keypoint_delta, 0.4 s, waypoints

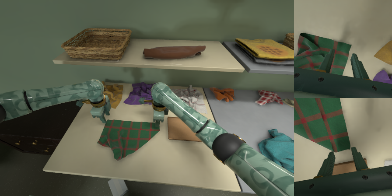R 56 531 345, 0 100 0, 8 0 100, 42. L -226 528 364, 0 100 1, 9 -1 100, 42. Base. Head 6 46. Camera 1410, 0 72 70, 100 0 0

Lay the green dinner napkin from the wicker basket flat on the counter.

R501545502 L496546503500501500500501500
